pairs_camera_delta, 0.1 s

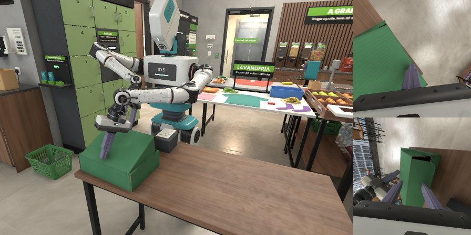R -254 35 952, -12 90 -42, 31 44 84, 66. L -306 158 795, -34 92 17, -71 -14 -69, 0. Base. Camera 558, 2 -93 -36

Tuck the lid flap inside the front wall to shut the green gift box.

R: position x=+0 y=+0 z=+0 rotation rx=-0.1 ry=+0.0 rz=-0.1 | L: position x=-1 y=+2 z=+0 | base forward=+0 left=+0 turn_left=+0.0
